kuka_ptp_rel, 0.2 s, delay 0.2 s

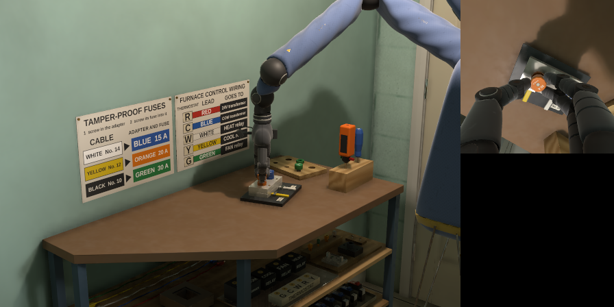R joints 122 -2 -129 96 -48 28 -124, 732 151 87, 0 0 -100, 66 -75 0, 20, tips 0 -22 177, 15 21 178, -15 20 178. Torso joints 638. Camera -669 1781 808, 66 -69 -29, -73 -69 -1

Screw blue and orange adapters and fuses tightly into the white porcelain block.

PTP_REL {A1 -2.21, A2 1.19, A3 3.30, A4 -0.52, A5 -4.36, A6 -1.75, A7 20.15}
GRIP(5.2)
